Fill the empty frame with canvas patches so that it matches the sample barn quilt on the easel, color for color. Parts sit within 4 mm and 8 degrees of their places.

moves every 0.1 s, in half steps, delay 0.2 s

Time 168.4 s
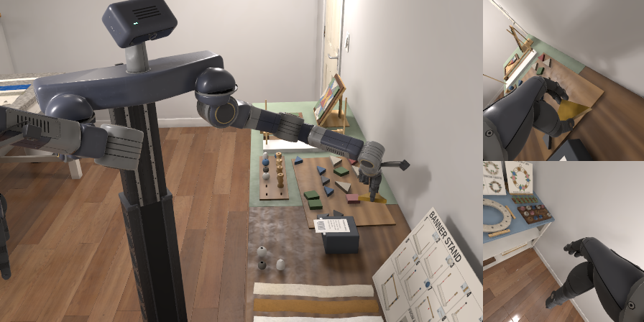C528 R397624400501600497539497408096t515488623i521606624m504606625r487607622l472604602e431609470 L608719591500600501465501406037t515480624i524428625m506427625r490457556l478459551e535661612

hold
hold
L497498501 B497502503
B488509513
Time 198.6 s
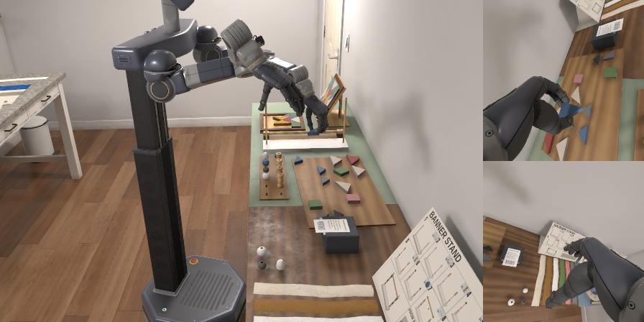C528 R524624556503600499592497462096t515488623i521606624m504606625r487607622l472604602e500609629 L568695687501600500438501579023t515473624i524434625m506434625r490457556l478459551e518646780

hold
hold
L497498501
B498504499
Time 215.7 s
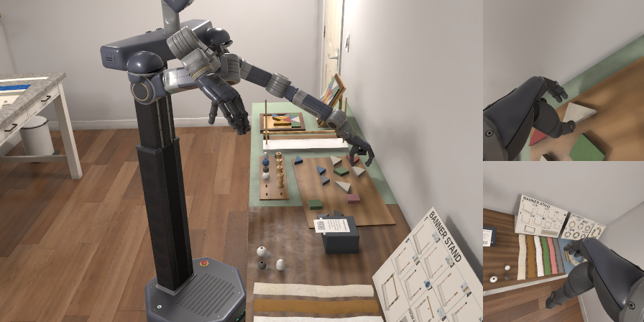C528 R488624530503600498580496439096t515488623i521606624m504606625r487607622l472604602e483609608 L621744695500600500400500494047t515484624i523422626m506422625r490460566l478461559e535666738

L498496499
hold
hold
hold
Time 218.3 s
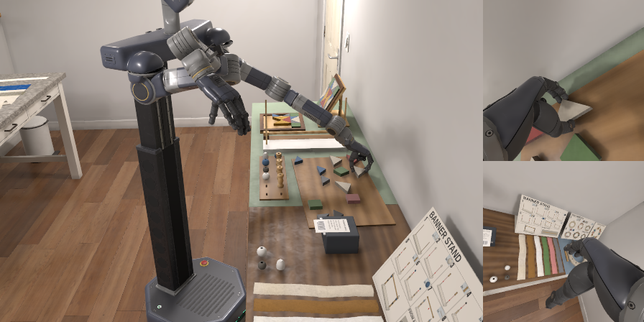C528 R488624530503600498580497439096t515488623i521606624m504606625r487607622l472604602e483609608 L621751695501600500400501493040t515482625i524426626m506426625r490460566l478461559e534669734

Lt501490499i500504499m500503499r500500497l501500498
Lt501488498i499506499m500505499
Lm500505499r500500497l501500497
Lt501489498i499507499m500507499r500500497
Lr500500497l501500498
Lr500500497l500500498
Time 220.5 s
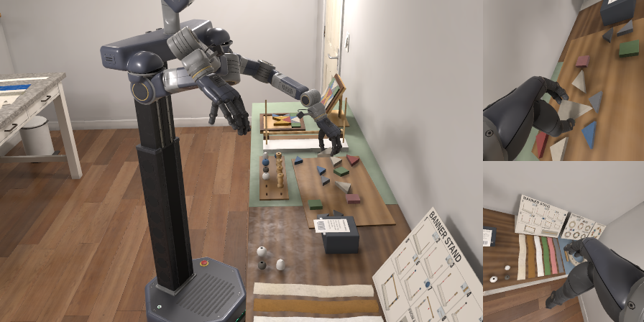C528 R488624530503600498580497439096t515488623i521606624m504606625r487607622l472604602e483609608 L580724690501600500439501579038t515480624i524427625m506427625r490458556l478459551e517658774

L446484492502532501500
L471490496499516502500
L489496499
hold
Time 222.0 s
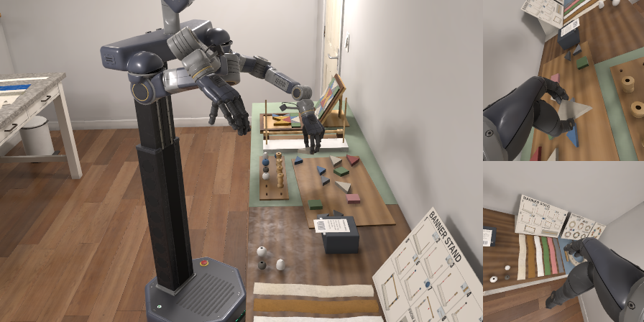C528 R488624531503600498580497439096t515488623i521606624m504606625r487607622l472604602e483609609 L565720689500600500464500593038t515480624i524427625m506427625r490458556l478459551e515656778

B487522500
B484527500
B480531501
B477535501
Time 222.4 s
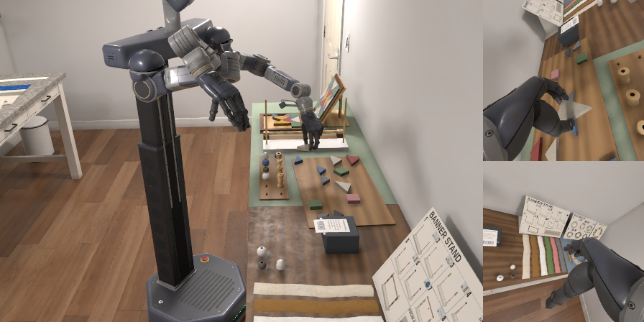C528 R488624541503600498580497439096t515488623i521606624m504606625r487607622l472604602e483609619 L565720700500600500464500593038t515480624i524427625m506427625r490458556l478459551e515656789

B475540500
B473544500
L499500502 B471547501
R500498504 B469550501
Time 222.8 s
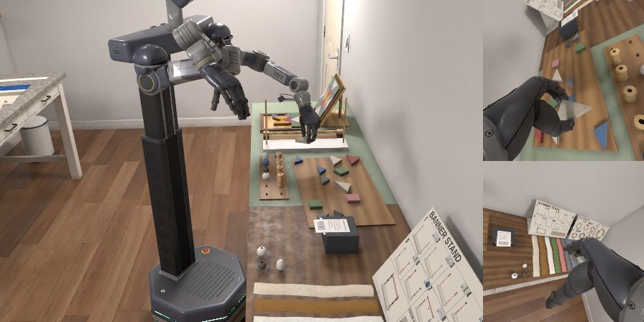C528 R488624562503600498580497440096t515488623i521606624m504606625r487607622l472604602e483609640 L565720720500600500464500593038t515480624i524427625m506427625r490458556l478459551e515656810

B467553501
B465556501
B464558501
B463559500
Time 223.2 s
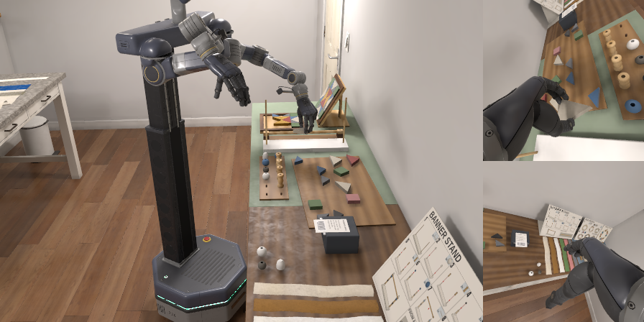C528 R489624590503600498580497440096t515488623i521606624m504606625r487607622l472604602e484609668 L566720749500600500464500593038t515480624i524427625m506427625r490458556l478459551e515656838

B463560500
B462560501
B462560501
B463560501
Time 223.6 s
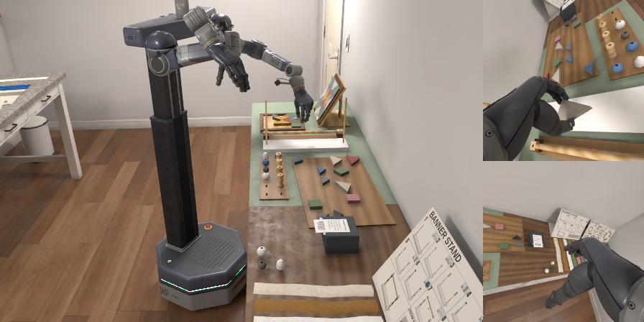C528 R489624622503600498580497440096t515488623i521606624m504606625r487607622l472604602e484609700 L565720781500600500464500593038t515480624i524427625m506427625r490458556l478459551e514656869

B464559501
B465557501
B466555500
B467553500
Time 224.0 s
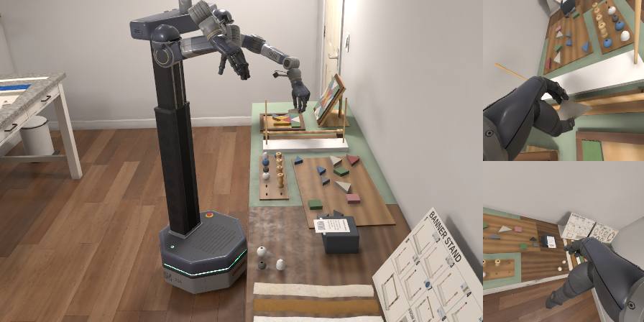C528 R489624650503600498580497440096t515488623i521606624m504606625r487607622l472604602e484609724 L565720809500600500464500593038t515480624i524427625m506427625r490458556l478459551e514656893

B469550501
B471546501
B473542500
B476539500
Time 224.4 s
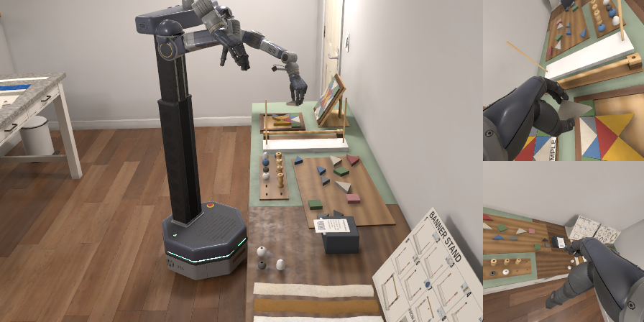C528 R490624681503600498580496440096t515488623i521606624m504606625r487607622l472604602e484610758 L565720839500600500463500593038t515480624i524427625m506427625r490458556l478459551e514656927

B479535501
B481530501
B484524500
B488519500
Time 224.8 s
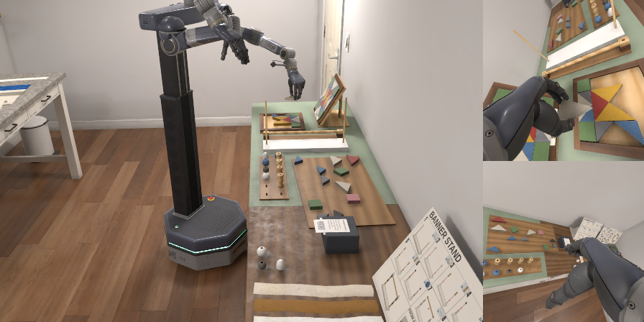C528 R490624699503600498580497440096t515488623i521606624m504606625r487607622l472604602e484610776 L565721858500600500463500593038t515480624i524427625m506427625r490458556l478459551e514656946

B491515500
B494509500
hold
hold
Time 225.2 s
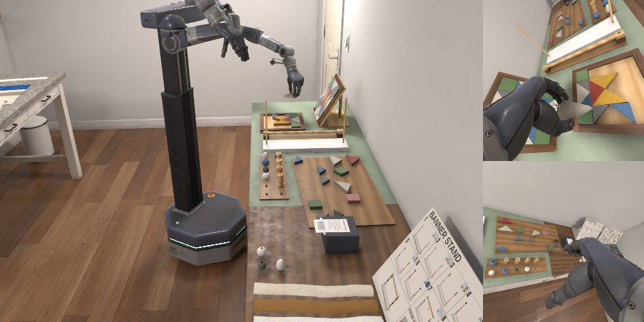C528 R489624707503600498580496440096t515488623i521606624m504606625r487607622l472604602e484610784 L565720866500600500463500593038t515480624i524427625m506427625r490458556l478459551e514656954

hold
hold
hold
hold
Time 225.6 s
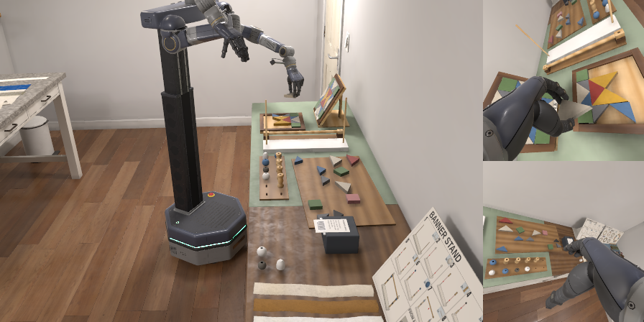C528 R490624706503600498580497440096t515488623i521606624m504606625r487607622l472604602e484610784 L565720865500600500463500593038t515480624i524427625m506427625r490458556l478459551e513656954

L481512506500510500500
L465528507500520500500
L449542503500528500500
L438550498500534500500
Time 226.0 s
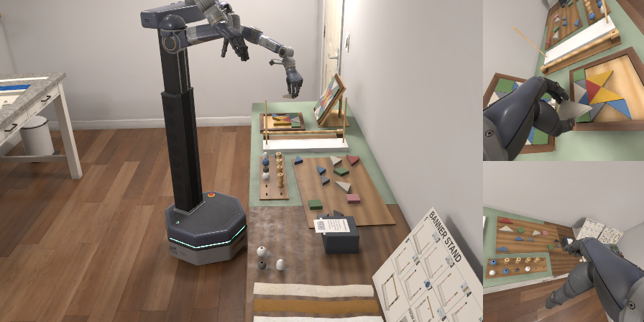C528 R490624707503600498580497440096t515488623i521606624m504606625r487607622l472604602e484609784 L561724867500600500470500595038t515480624i524427625m506427625r490458556l478459551e511658954

L439556496500536500500
L449560499500536500500
L469556500500530500500e502524483
L487546500500520500500e509518482
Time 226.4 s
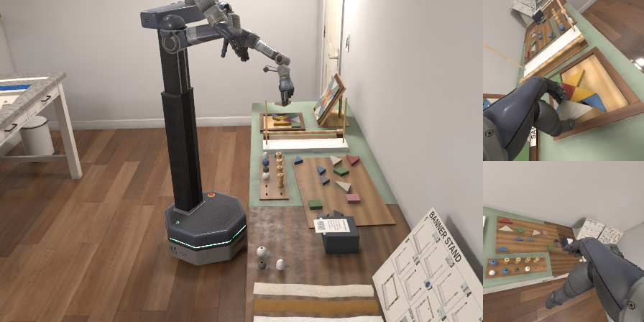C528 R489624707503600498580497440096t515488623i521606624m504606625r487607622l472604602e484609784 L549736867500600500497500600038t515480624i524427625m506427625r490458556l478459551e507665953

L496524500
L498506499500502500500
hold
hold
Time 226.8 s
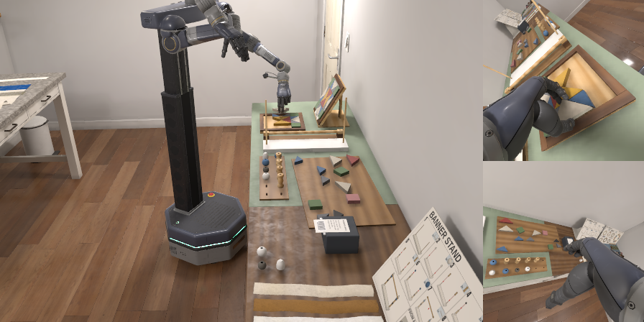C528 R490624707503600498580497440096t515488623i521606624m504606625r487607622l472604602e484610784 L548743866500600500506500600038t515480624i524427625m506427625r490458556l478459551e508668951

L498508499
L499518497502500501500
L497520496
L498516499
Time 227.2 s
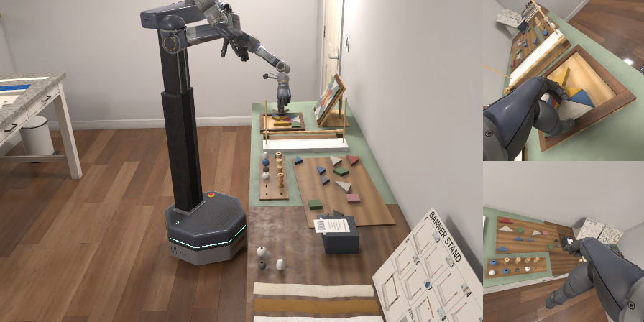C528 R489624707503600498580497440096t515488623i521606624m504606625r487607622l472604602e484610784 L548744866500600500506500600038t515480624i524427625m506427625r490458556l478459551e508668951

L497508496
L496502494496500498500
L497502501485500499500
L498504508475500501500
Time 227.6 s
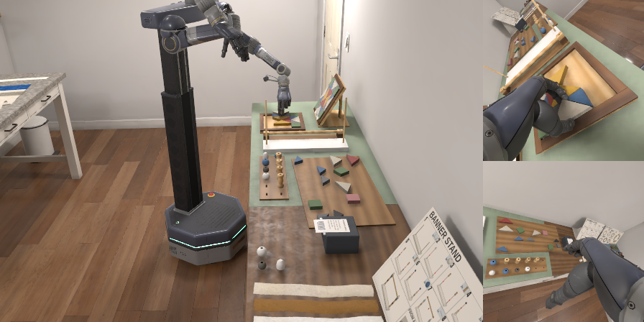C528 R490624707503600498580497440096t515488623i521606624m504606625r487607622l472604602e484610784 L548747865500600499506501600038t515480624i524427625m506427625r490458556l478459551e508670949

L499504506482500500500
hold
Lt500488498i498507499m501505498r500499499
hold
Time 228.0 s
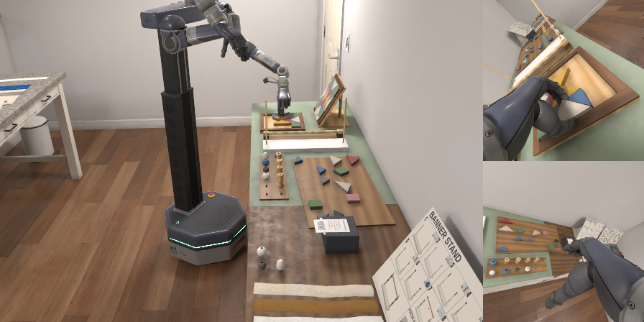C528 R489624707503600498580497440096t515488623i521606624m504606625r487607622l472604602e484610784 L548748866500599487506513599038t515480624i524427625m506427625r490458556l478459551e501675949

Lt500491499i499505499m501504499
Lt500497500i500502500m500501500r500501500
Lt501501500i500499500m499499500
Lt501502500i500497500m499498500
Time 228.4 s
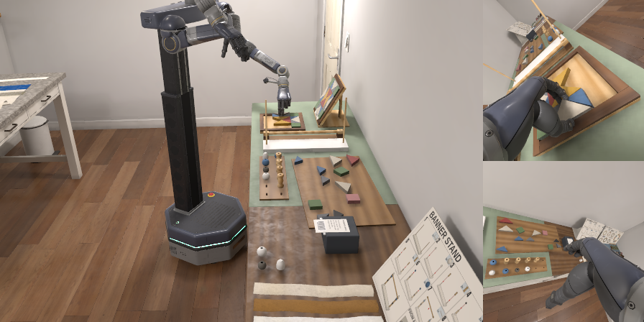C528 R490624707503600498580497440096t515488623i521606624m504606625r487607622l472604602e484610784 L548748866500599488506512599039t515481625i524427626m507427625r490458556l478459551e501675949

L497498501t501503500i500497500m500497500
Lt500502500
Lt500501500i500498500r500500502l500501501
Lr500500504l500501503
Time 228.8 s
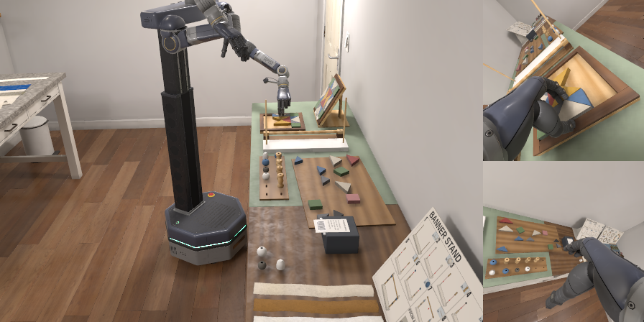C528 R489624707503600498580497440096t515488623i521606624m504606625r487607622l472604602e484610784 L548748866500599488506512599044t515484625i524424626m506424625r490458556l478459551e501675949

Lt500499500r500499505l501502506
Lr500501506
Lr500500504
Ll500500502
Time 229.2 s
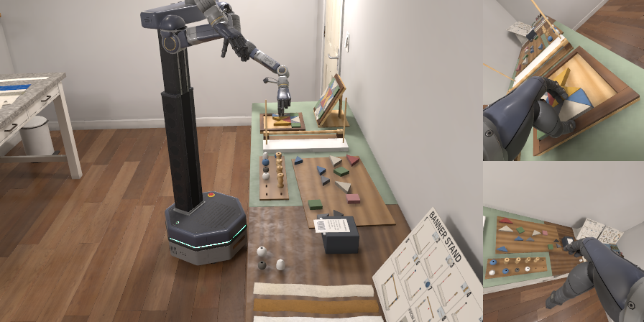C528 R489624707503600498580497440096t515488623i521606624m504606625r487607622l472604602e484610784 L548748866500599488506512599045t515483625i524423626m506423625r490458562l479461556e501675949

Lr500500502l500500502
L497496501t500496500i500504500m500504500r500501503l500500503
L497480501t500495499i500503499m500502499r500501502l500500501
L498458499500498500500t499497500i500504500m500503500l500500501e509476514
L498430499506484501500t500497500i500502500e515452528
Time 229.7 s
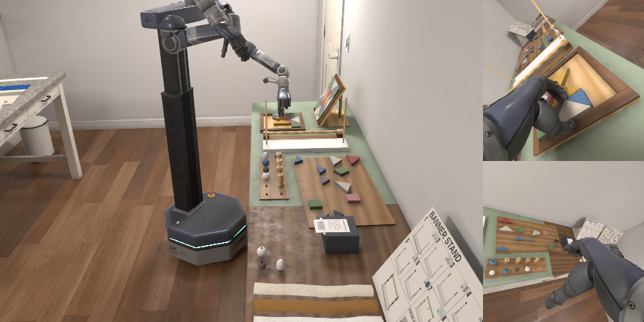C528 R489624707503600498580497440096t515488623i521606624m504606625r487607622l472604602e484610784 L548748866500599488506512599041t516481625i524425626m506425625r490459566l479461559e501675950

L499408497513468502500t500494499i499504500m500503500r500500498l500500499e521432538
L505394491514460503500t500501500i500501500m500501500r500501500l501500500
L513386480514456503500t500502500i500499500r500500501
L527388464510454503500r500500501l500500501
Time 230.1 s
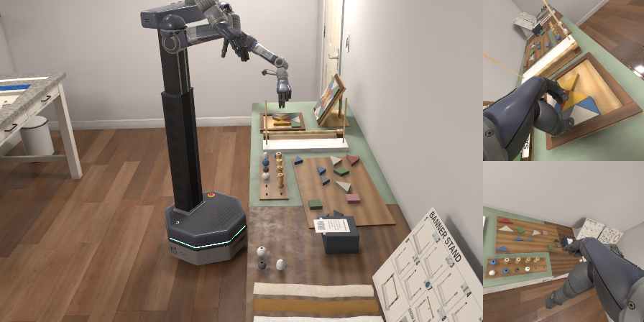C528 R489624707503600498580497440096t515488623i521606624m504606625r487607622l472604602e484610784 L548731866500600494490506599032t515476624i523429625m506428625r490460565l478461559e506661957

L540392453504452502500i500499500m500499500
L547398448499450502500
L549404444499452502500e568464450
L542420452500460500500e562464449
